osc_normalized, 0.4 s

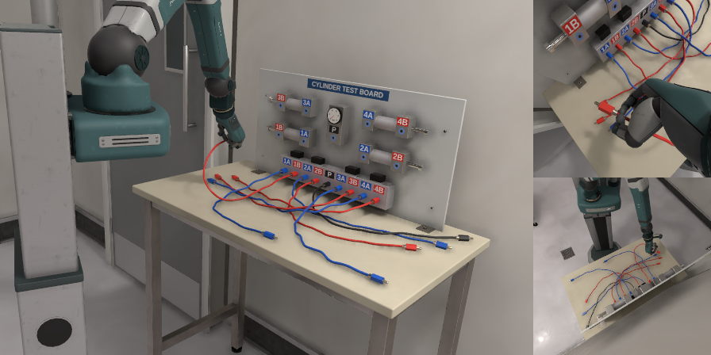R 458 425 1003, -4 76 -65, 56 -52 -65, 0, tips 18 37 106, 19 51 108, 6 45 63. Base. Camera -115 -1030 1396, 42 85 -31, 90 -43 5

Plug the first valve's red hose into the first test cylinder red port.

[0.390, -0.063, 0.032, 0.070, 0.107, -0.420, 1.00, 0.000, 0.000, 0.000, 0.000, 0.000, 0.000, 0.000, 0.000, 0.000, 0.000, 0.000, 0.000]
